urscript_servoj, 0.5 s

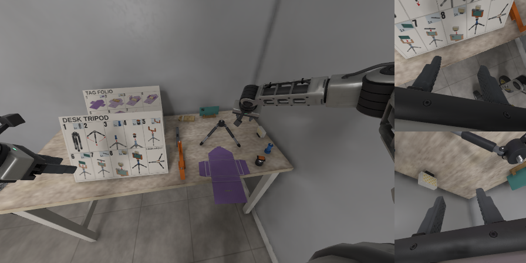R joints 99 49 -120 84 60 -60 -93, 592 -380 956, 46 -35 -82, 60 80 0, 50. L joints 16 55 1 118 -108 90 -10, 433 305 1012, 40 -32 -86, -62 -78 0, 60. Torso joints 457. Base. Head -14 41. Camera 122 -20 1338, 73 -18 -66, -24 -97 0
servoj([1.7260, 0.8465, -2.0930, 1.4673, 1.0518, -1.0476, -1.6265]) # right
rq_move(138) # right
servoj([0.2756, 0.9638, 0.0097, 2.0627, -1.8836, 1.5761, -0.1827]) # left
rq_move(116) # left
set_torso([0.457])
set_base([0.000, 0.000, 0.0000])
set_head([-0.2437, 0.7195])

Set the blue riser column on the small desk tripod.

servoj([1.6952, 0.8615, -2.0868, 1.3186, 1.2116, -1.1593, -1.5171]) # right
servoj([0.2746, 0.9637, 0.0098, 2.0626, -1.8843, 1.5753, -0.1832]) # left
set_base([0.000, 0.000, -0.0001])
